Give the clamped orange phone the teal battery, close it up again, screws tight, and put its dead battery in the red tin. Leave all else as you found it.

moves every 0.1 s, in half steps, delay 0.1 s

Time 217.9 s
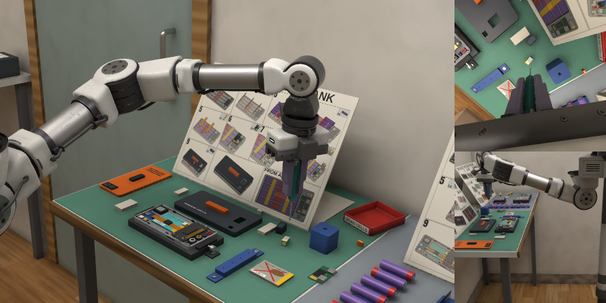C522 R534626504498600501586502552014e451581527

R436502503500376500500e439486527
R436500503502376498500e445508534
R436502505502376498500e443508532
R434502505500376500500e443508530
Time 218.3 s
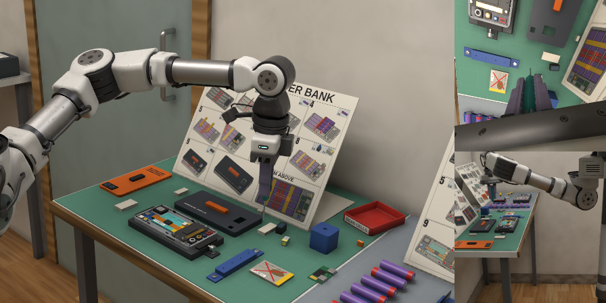C522 R521627505498600500516500599014e438577533

R434502505500376500500e441498522
R436502503500376500500e441504522
R436502503500376500500e439498517
R436502503500376500500e441512522
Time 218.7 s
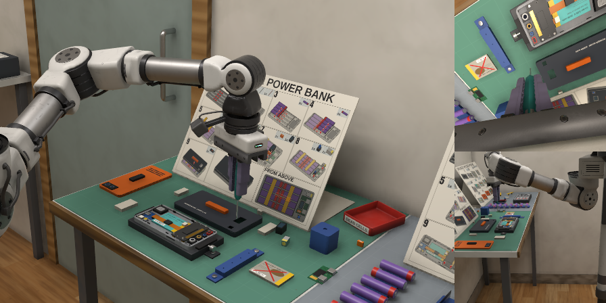C522 R508627506499600500435500576014e426578538

R438504505500378500500e439498513
R448514504500398500500e449508514
R460520502500422500500e463518512
R478518501500458500500e484524511
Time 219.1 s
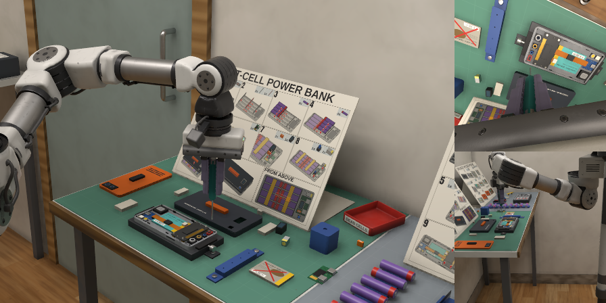C522 R496629507500600500400500509014e414578541

R492508502500484500500e494508504
hold
hold
hold
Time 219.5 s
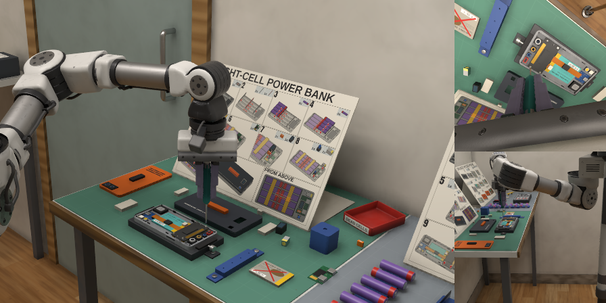C522 R494630507500600500400500497014e412581543

R500504500500536500500
R500510500500566500500
R500512500500556500500
R500510502500528500500
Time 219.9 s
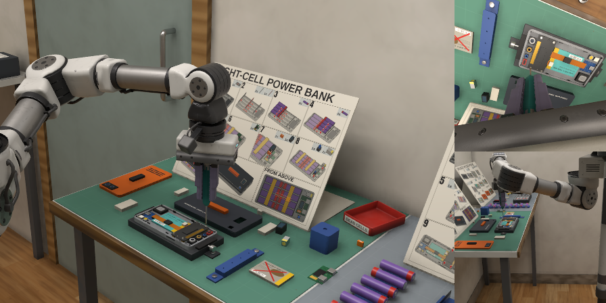C522 R494632507500600499403500525014e412584544

R500504502500528500500
R500504500500548500500
R500502500500580500500
R500502500500608500500e506520504
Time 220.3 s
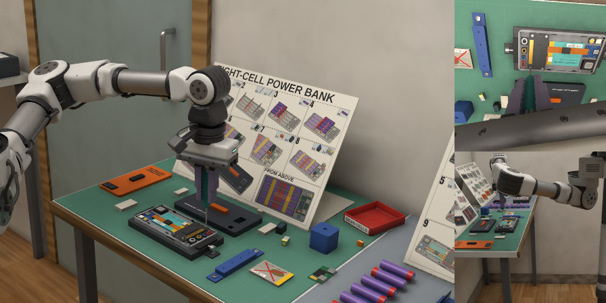C522 R494633507500600500413500550014e413587545

R500502502500622500500e502510502
R500502502500624500500e504506500
R500502502500624500500e498500500
R500500502500624500500
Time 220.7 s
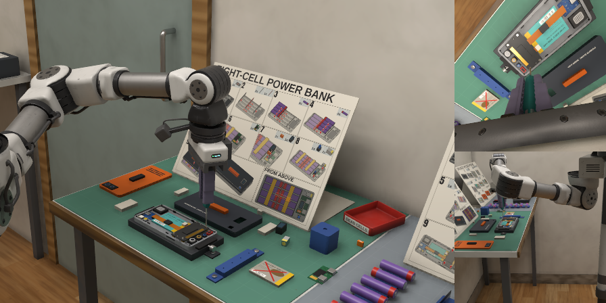C522 R494633507499600499479501598014e414590545

R500502502500624500500e500494498
R500500502500624500500
R500502500500626500500e498490498
R502502500502626500500e500498500
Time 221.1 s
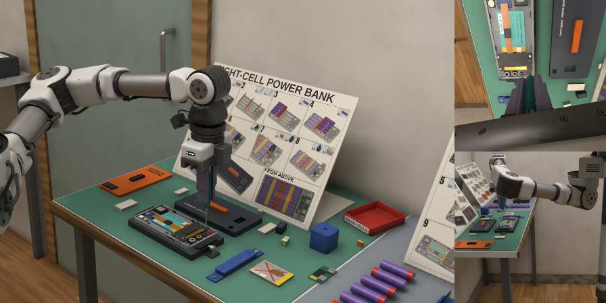C522 R494633507499600499562501579014e414590545

R502502500502624500500e500498500
R502502502500624500500e500500500
R502500502500624500500e498504502
R502502500500626500500e496494500
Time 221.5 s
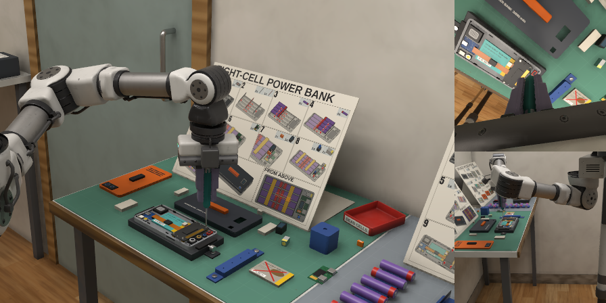C522 R494633507499600499600501503014e414590545

R502500500502626500500
R502502500500624500500e496494500
R502502500500624500500e500500500
R500502500500624498500e500504500
